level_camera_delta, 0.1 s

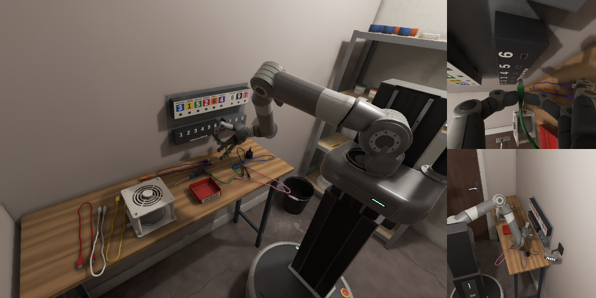R -3 576 989, -97 23 0, 23 97 4, 7, tips 0 -17 157, 30 112 167, 0 13 160, -30 126 155. Base. Camera 1562, 4 55 84, 100 -7 0

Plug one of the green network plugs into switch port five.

R495500506496500512493t500509495i500506495m500487493r500500500 B500500500
